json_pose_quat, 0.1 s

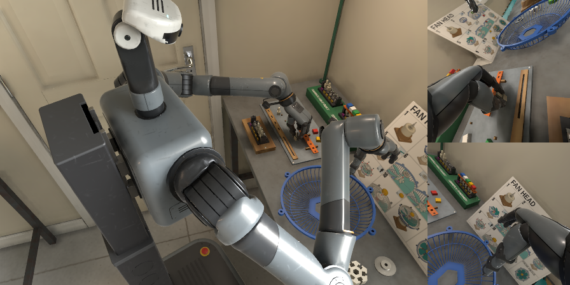R 560 -233 193, 0 0 -100, 100 0 0, 96, tips 17 -13 122, 29 106 123, 6 107 125, -18 107 121. L 595 73 31, 0 -5 -100, -37 93 -5, 0, tips 16 -34 124, 24 -58 126, 6 -44 71, -13 -40 63. Base. Camera -68 -530 897, 31 62 -72, 86 -51 -7
{"right": {"position": [0.560, -0.233, 0.193], "rotation": [0.000, -0.707, -0.707, 0.000], "gripper": 0.096, "thumb": [0.017, -0.013, 0.122], "index": [0.029, 0.106, 0.123], "middle": [0.006, 0.107, 0.125], "ring": [-0.018, 0.107, 0.121]}, "left": {"position": [0.595, 0.073, 0.031], "rotation": [0.003, 0.187, -0.982, 0.026], "gripper": 0.000, "thumb": [0.016, -0.034, 0.124], "index": [0.024, -0.058, 0.126], "middle": [0.006, -0.044, 0.071], "ring": [-0.013, -0.040, 0.063]}, "base": [0.000, 0.000, 0.000]}

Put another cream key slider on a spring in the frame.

{"left": {"position": [0.587, 0.083, 0.043], "rotation": [0.001, 0.263, -0.964, 0.025], "thumb": [0.017, -0.042, 0.122], "index": [0.023, -0.050, 0.124], "middle": [0.006, -0.044, 0.069], "ring": [-0.013, -0.040, 0.061]}}
